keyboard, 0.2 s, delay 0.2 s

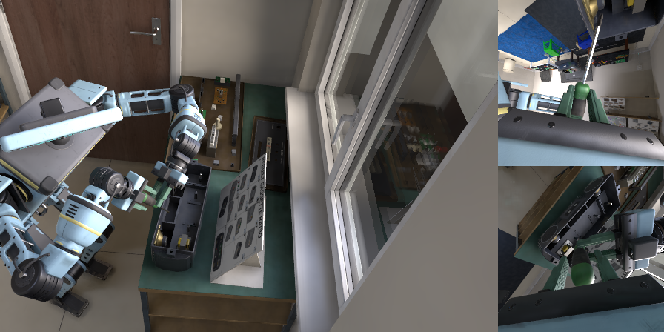R -179 1165 849, 45 82 35, 42 -54 73, 49. L -158 1194 867, -42 54 -73, 80 -17 -58, 25. Base. Camera 1461, 10 75 66, 99 -13 0

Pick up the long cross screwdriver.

R> x40 L> x10
